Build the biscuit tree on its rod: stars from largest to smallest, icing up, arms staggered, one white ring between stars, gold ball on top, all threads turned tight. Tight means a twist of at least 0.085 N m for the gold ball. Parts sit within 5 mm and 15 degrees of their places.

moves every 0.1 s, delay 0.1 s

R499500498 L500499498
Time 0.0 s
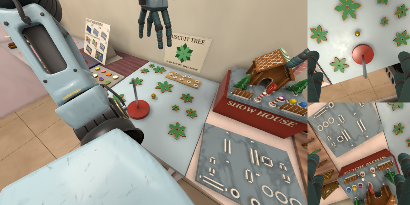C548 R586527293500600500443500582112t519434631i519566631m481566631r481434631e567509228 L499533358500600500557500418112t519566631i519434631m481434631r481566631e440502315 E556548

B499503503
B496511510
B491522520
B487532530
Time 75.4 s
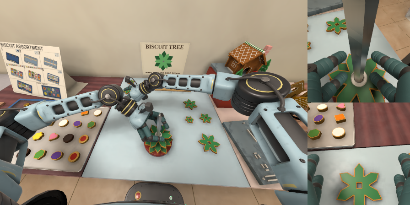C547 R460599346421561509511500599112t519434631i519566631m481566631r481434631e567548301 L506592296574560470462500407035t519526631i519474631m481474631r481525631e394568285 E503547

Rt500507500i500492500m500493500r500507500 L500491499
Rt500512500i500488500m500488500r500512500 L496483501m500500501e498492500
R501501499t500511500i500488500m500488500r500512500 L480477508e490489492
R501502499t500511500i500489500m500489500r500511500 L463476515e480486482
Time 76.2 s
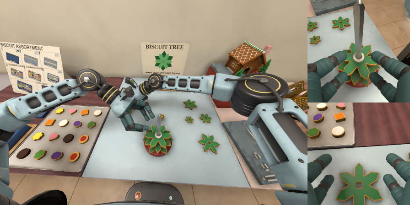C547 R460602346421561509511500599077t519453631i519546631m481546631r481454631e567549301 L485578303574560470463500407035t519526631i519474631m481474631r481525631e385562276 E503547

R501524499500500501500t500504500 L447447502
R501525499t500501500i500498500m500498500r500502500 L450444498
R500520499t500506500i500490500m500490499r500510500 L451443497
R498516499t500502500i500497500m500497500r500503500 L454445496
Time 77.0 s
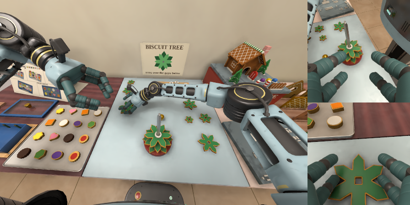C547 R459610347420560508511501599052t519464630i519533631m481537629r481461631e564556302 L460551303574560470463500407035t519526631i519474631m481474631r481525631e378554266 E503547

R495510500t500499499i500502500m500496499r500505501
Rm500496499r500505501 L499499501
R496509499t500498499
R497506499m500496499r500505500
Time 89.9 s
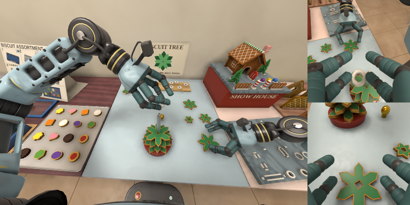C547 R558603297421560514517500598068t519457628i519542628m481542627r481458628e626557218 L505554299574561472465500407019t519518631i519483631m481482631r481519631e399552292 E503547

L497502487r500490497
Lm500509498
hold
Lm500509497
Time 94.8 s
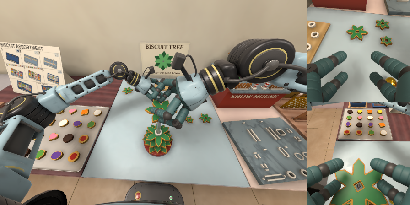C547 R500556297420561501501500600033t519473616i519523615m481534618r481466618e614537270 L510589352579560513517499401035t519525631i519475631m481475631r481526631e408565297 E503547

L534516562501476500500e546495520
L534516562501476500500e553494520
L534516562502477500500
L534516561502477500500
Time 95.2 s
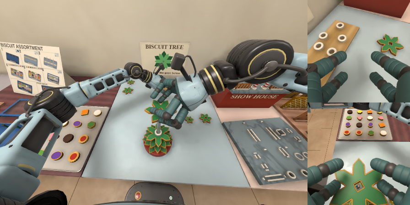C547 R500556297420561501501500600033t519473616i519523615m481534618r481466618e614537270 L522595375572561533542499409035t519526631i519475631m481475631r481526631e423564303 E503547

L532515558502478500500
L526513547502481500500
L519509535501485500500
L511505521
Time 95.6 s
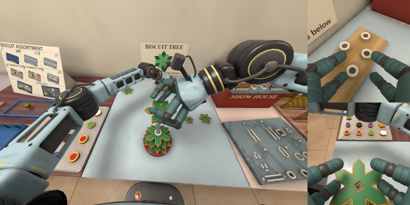C547 R500556297420560501501500600033t519473616i519523615m481534618r481466618e614537270 L529599390565560546558499419035t519526631i519475631m481475631r481526631e442563306 E503547

hold
L502501503
hold
hold
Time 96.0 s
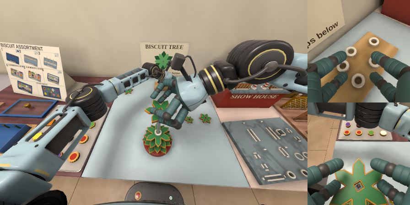C547 R500556297420560501501500600033t519473616i519523615m481534618r481466618e614537270 L530600391564560548561500420035t519526631i519475631m481475631r481526631e446563305 E503547

hold
hold
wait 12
R498503499500500498500 L499505499501500500500
R496506498500500497500 L499512499
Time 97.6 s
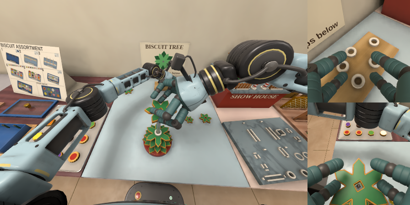C547 R500556297421561501501500600033t519473616i519523615m481534618r481466618e614537270 L530601392564560549561500421035t519526631i519475631m481475631r481526631e446563306 E503547

R496510498500500496500 L499518499
R496513498 L499519499500499500500
R497515498 L499515499
R498516499 L499511499t500494500i500505500m500505500r500495500
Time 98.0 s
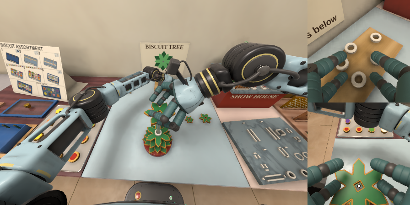C547 R499561297422563501501500600033t519473616i519523615m481534618r481466618e613537272 L530606392563560549561500421035t519525631i519475631m481475631r481526631e447566305 E503547

R499516499 L499507499
R500518499 L498504499t500494500i500505500m500505500r500495500
R499524498 Lt500498500
R499531499e502509501 Lt500496498i500506498m500506498r500493498
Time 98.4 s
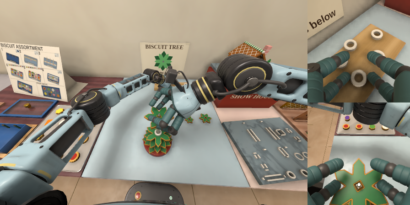C547 R499567297422563501501500600033t519473616i519523615m481534618r481466618e614539272 L530608392563560549561500421023t519519631i519480631m481479631r481522631e448567305 E503547

R499543500e502512502 L499500499t500492497i500512496m500512496r500487496
R499551500e501514503 L499498499t500489496i500516494m500517494r500482494
R499549499 L498491499
R500540499 L498482497501501500500t500496499i500506498m500514495
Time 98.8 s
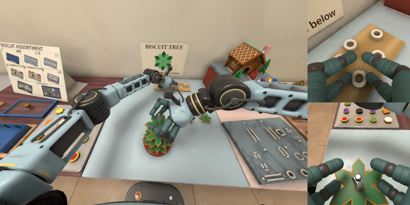C547 R499580297422563501501501600033t519473616i519523615m481534618r481465618e614543273 L530607392563560549561500421000t519509627i519494626m481482630r481518631e448567305 E503547

R499526499 L495468488501504500500t500509504i500489505m500500501r500499501
R499516499 L493459475500508500500
R499508498 L489456461500512500500m500501501
R500503498 L485458450500516500500
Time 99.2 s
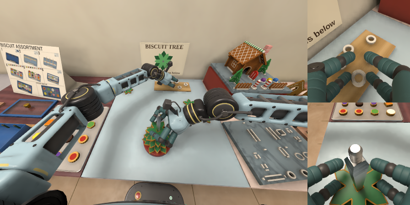C547 R499587297422563501501500600033t519473616i519523615m481534618r481465618e614545273 L528595384567560544555501416017t519517631i519484631m481480632r481519632e439562306 E503547

R504497499t500496505i500505505m500492502r500508502 L483460443500518500500m500503500r500497499
R508493499t500489512i500513512m500502510r500498510 L483462439500520500500
R508493499t500486513i500520514m500506511r500495511 L483463438500520500500m500504499r500496499
R506494499i500517511m500511510r500491510 L483464438500521500500
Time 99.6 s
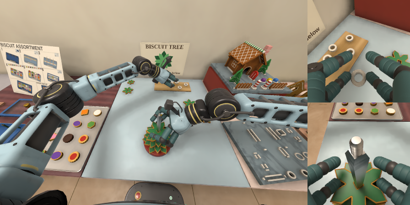C547 R501585297423563501501500600061t519460628i519538628m481538627r481462627e616545271 L524583366574560531538501407019t519518631i519483631m481480632r481519632e424559304 E503547

R503490499t500493505m500510507r500490507 L483464438499521501500r500496499
R504484499t500497502i500504502m500505503r500495503 L483464438499521501500m500505498e471491490
R520479498 L483464438499521500500r500495499e474490490
R538478499m500499499r500501499 L483464438499521500500m500506498
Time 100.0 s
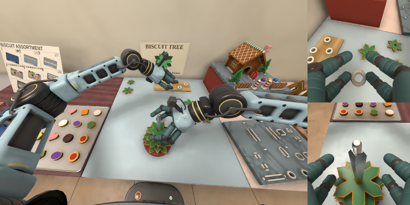C547 R503581297423563501501500600072t519456631i519544631m481545632r481455632e617545269 L520574350578560517520501402019t519518631i519483631m481481632r481519632e413556300 E503547

R554480504501501499500 L483464438499520500500r500495498
R560484513500503499500t500493500i500506500m500506499r500494499 L484464438500520500500m500506498
R553493529500508499500t500481500i500518500m500518500r500481500 L484464439500521500500r500494498
R542502545500512498500t500482500i500521500m500521500r500479500 L483465439500521500500
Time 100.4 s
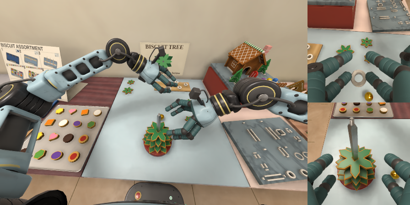C547 R521576303423564505506500600095t519443632i519555632m481555632r481445632e624549255 L514561329580560498497501400019t519518631i519483631m481481631r481519631e406554297 E503547

R532509557500515498500t500486500m500515500e498501504 L482468438499521500500m500506498
R526512564499517497500e495498515 L481474436499521501500m500507498
R523514567499518497500e492496521 L480483435499521501500
R521514567500518497500e491495523 L481492436499521501500r500493498
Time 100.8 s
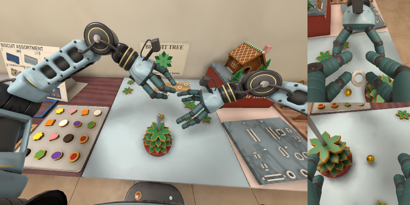C547 R530580322426565517523501597112t519434632i519566631m481566631r481434631e624549257 L509554309577561482476501403019t519518631i519483631m481481631r481519631e402553294 E503547

R521514568500518497500 L484499447499518500500
R521514568500518497500 L488502460499513500500m500507497
R521515568500519497500 L492503476500508500500
R521515568500519497500 L495502487m500508497
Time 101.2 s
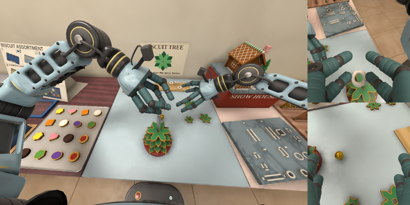C547 R536585344432568529540501592112t519434632i519566631m481566631r481434631e620548265 L506555297574561472464501407019t519518631i519483631m481482631r481519631e399554292 E503547

R521515568500519498500 L498501494r500492498
R521515568500519498500
R521515568500519498500e476498533
R521514568500518497500
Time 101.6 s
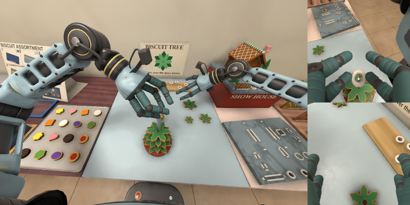C547 R542589365440569540557501582112t519434632i519566631m481566631r481434631e614548274 L505555296574561471463501407019t519518631i519483631m481482631r481518631e399554291 E503547

R521514568500518497500 Lm500508498r500492497
R521514568499518497500
R521514567499519498500 Lr500491497
R520513563500518498500 Lm500509498
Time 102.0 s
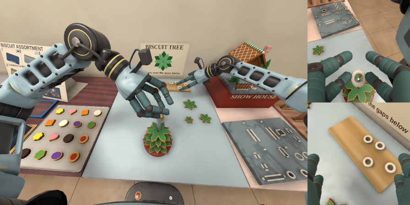C547 R548593384449571548569501572112t519434632i519566631m481566631r481434631e603549285 L505555296574561471463501407019t519518631i519483631m481481631r481518631e399554291 E503547

R516511552500515498500
R512508538500511498500 Lm500510497
R507505523501507499500
hold
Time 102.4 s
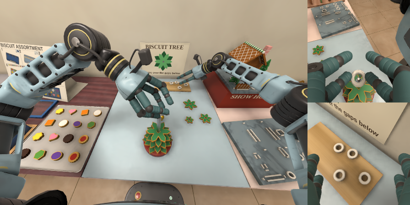C547 R553596398456572554578501562112t519434632i519566631m481566631r481434631e593552293 L505555296574561471463501407019t519518631i519483631m481481632r481518631e399554291 E503547

hold
hold
R500500500500501500500
Lm500511496
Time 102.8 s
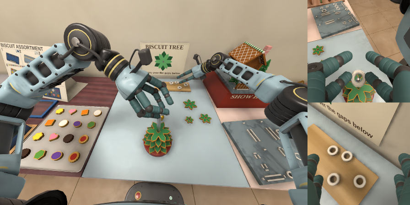C547 R553597399457572555579500562112t519434632i519566631m481566631r481434631e591552294 L505555296574561471463501407019t519518631i519483631m481482632r481518631e399554291 E503547

R500499499
Lm500504499r500497499
Lm500495502r500504502
Lm500492503r500506502
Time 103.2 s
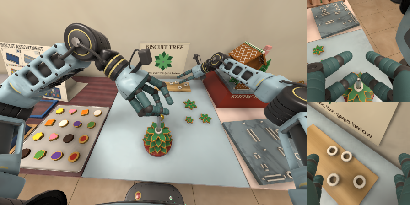C547 R553597399457572555579500561112t519434632i519566631m481566631r481434631e591552294 L505555296574561471463501407019t519518631i519483631m481488630r481513630e399554291 E503547

hold
L503501498500499500500t500509500i500490500m500487501r500513501
L510503496500497502500t500521500i500478500m500477500r500523501
L522507493500493504500t500531500i500468500m500468500r500533500
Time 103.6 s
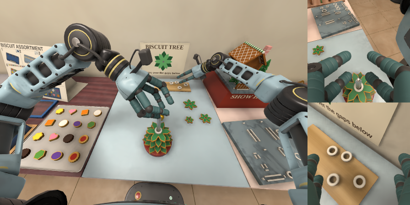C547 R553597399457572555579500561112t519434632i519566631m481566631r481434631e591552294 L506555296574561471463500407037t519527632i519474632m481475632r481525632e399554292 E503547

L538513490501487506500t500536499i500463499m500463499r500538499
L551518487502483508500t500526499i500469499m500469499r500531499e533475519
L560522486503480510500t500516499i500481499e544464521
L564524488503478510500e554462521
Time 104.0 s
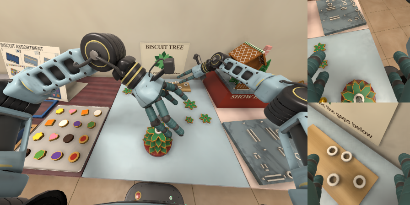C547 R553597399457572555579500561112t519434632i519566631m481566631r481434631e591552294 L520560293572567483478499403110t519563631i519437631m481437631r481563632e408548297 E503547

L564527494502476509500t500503500e561462517
L561529504501475507500
L555532518501476505500
L546534532501477502500
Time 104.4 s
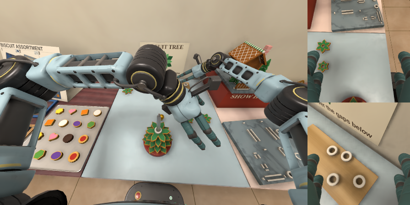C547 R553596399457572555579500561112t519434632i519566631m481566631r481434631e591552294 L539569294567574501503499400112t519566631i519434631m481434631r481566631e426537302 E503547

L535534545501479498500
L525533555502481496500
L517531561502483494500
L512530564503484493500
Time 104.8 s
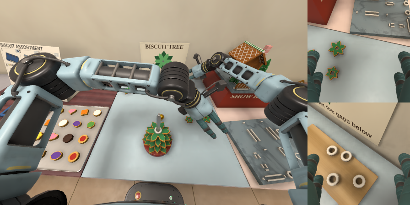C547 R553596399457572555579500561112t519434632i519566631m481566631r481434631e591552294 L549580312567572517525499403112t519566631i519434631m481434631r481566631e435539304 E503547

L510530565503485493500
L509530565503485493500
L508531566503485493500
L508530565504485493500
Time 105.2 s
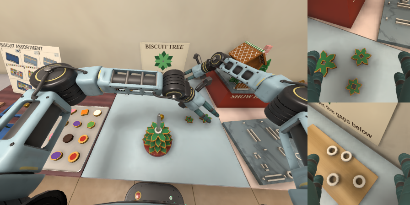C547 R553596399457572555579500561112t519434632i519566631m481566631r481434631e591552293 L552588330568568527538499407112t519566631i519434631m481434631r481566631e438546306 E503547

L508530564504486493500
L507527558504487494500
L505522547503490495500
L503515532503492496500
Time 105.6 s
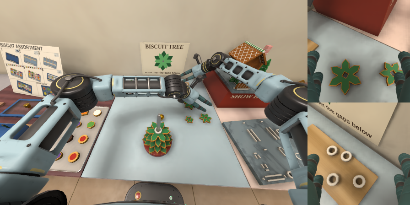C547 R553596399457572555579500561112t519434632i519566631m481566631r481434631e591552293 L555597349568562538550499413112t519566631i519434631m481434631r481566631e444554306 E503547

hold
L499504508
hold
hold
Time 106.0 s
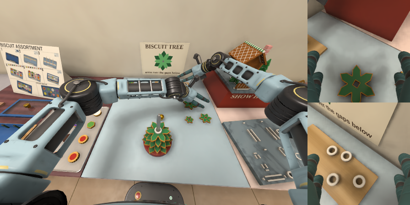C547 R553596399457572555579500561112t519434632i519566631m481566631r481434631e591552293 L555599354568560542553500415112t519566631i519434631m481434631r481566631e446556306 E503547

L499499500500500500500
L499499499
hold
hold
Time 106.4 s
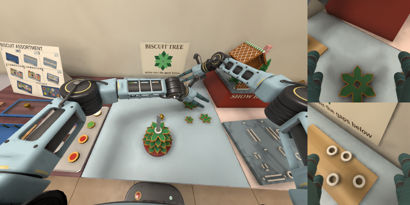C547 R553596399457572555579500561112t519434632i519566631m481566631r481434631e591552293 L555599354568560542553500415112t519566631i519434631m481434631r481566631e446556306 E503547

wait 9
Lt500489500i500511500m500511500r500489500
L499500499t500488500i500512500m500513500r500488500
L499501499t500489500i500511500m500512500r500489500
L499502499t500490499i500510499m500511499r500490499
L499504499t500489499i500510499m500511498r500489499
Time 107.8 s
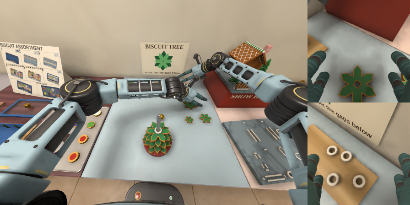C547 R553596399457572555579500561112t519434632i519566631m481566631r481434631e591552293 L555599354568560542553500415088t519552631i519448632m481448631r481553631e446556306 E503547

L499507499t500489494i500511496m500511494r500489496
L498513499t500497499i500503500m500504500r500496500e503504500
L498520499t500493499i500511501m500511499r500489501
L498524500t500499500i500503500m500502500r500497500
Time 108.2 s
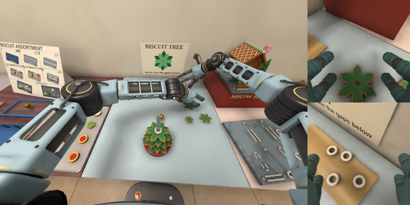C547 R553596399457572555579500561112t519434632i519566631m481566631r481434631e591552293 L555603354568560542553500415069t519542629i519457631m481458629r481543630e446557306 E503547

L499524500t500495499i500509499m500508499r500492499
L500520500t500493499i500512498m500511498r500488498
L501515500t500501496i500499494m500499494r500501494
L502511501501499500500t500491485i500507483m500503490r500496489
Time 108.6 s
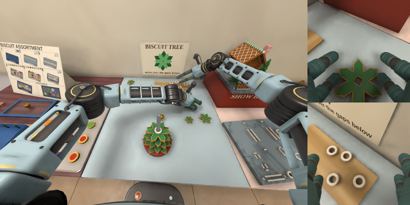C547 R553596399457572555579500561112t519434632i519566631m481566631r481434631e591552294 L555610354568560542553499415053t519536627i519467628m481465627r481535628e447561306 E503547

L503509502t500491485i500505484m500493501r500508501
L502508502t500493489i500506489m500495502r500506502
L501507502500500501500t500507506i500495506m500501500r500500501
Lt500500502i500503501m500513490r500489490
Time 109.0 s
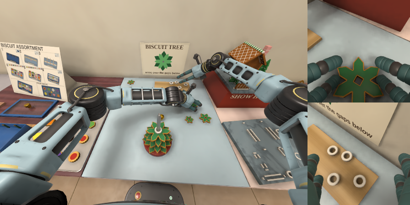C547 R553596400457572555579500561112t519434632i519566631m481566631r481434631e592552294 L556611356568560543554500416043t519530615i519471616m481464624r481536625e449562306 E503547

Lt500495499i500508498m500517488r500484488
L501506501t500492495i500510494m500515490
L499501500m500511494r500486494
L498494500t500499499i500502498
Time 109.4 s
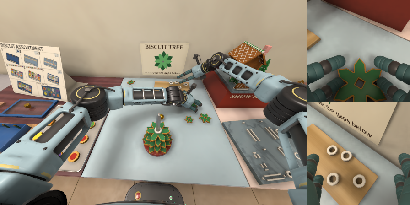C547 R553596400457572555579500561112t519434632i519566631m481566631r481434631e591552294 L557611356568560542554499416032t519525614i519477614m481470616r481534618e449562306 E503547

L497484499i500501500m500510496
L495467495501502500500i500500501
L491452489501506500500
L483444480501511500500
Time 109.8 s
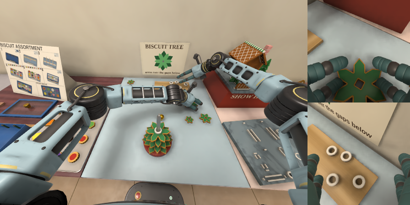C547 R553596399457572555579500561112t519434632i519566631m481566631r481434631e591552293 L556604354568560542552500415030t519525613i519479614m481469616r481533617e447558306 E503547

L475444473500516500500
L469447466500520500500
L465450461500522500500
L463452459500524500500
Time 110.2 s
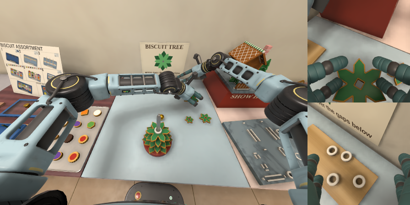C547 R553596399457572555579500561112t519434632i519566631m481566631r481434631e591552293 L549590347573560531539500408030t519525613i519479614m481469616r481533617e434550306 E503547

L462454457500524500500
L462454457499525500500
L463454457499525500500
L463454458499526500500
